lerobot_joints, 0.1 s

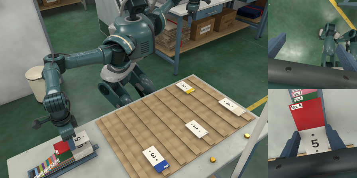R joints 73 124 -72 83 -82 95 -99, 117 -703 909, -1 -1 -100, -87 50 0, 55. L joints 171 83 -133 125 -61 115 -135, 273 359 1014, 1 1 -100, 1 -100 -1, 110. Torso joints 262. Base. Camera 609 -1002 1570, -40 66 -63, 88 48 -6
{"right_j1.pos": 73.3, "right_j2.pos": 124.0, "right_j3.pos": -72.1, "right_j4.pos": 83.0, "right_j5.pos": -82.3, "right_j6.pos": 95.1, "right_j7.pos": -99.4, "right_grip.pos": 50, "left_j1.pos": 170.6, "left_j2.pos": 83.2, "left_j3.pos": -133.1, "left_j4.pos": 125.1, "left_j5.pos": -61.2, "left_j6.pos": 115.3, "left_j7.pos": -134.5, "left_grip.pos": 100, "t1.pos": 261.6, "forward.pos": 0.0, "left.pos": 0.0, "turn_left.pos": 0.0}

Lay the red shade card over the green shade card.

{"right_j1.pos": 73.4, "right_j2.pos": 123.9, "right_j3.pos": -72.6, "right_j4.pos": 83.0, "right_j5.pos": -82.4, "right_j6.pos": 94.6, "right_j7.pos": -99.7, "right_grip.pos": 41, "left_j1.pos": 170.6, "left_j2.pos": 83.2, "left_j3.pos": -133.1, "left_j4.pos": 125.1, "left_j5.pos": -61.2, "left_j6.pos": 115.3, "left_j7.pos": -134.5, "left_grip.pos": 100, "t1.pos": 261.6, "forward.pos": 0.0, "left.pos": 0.0, "turn_left.pos": 0.0}
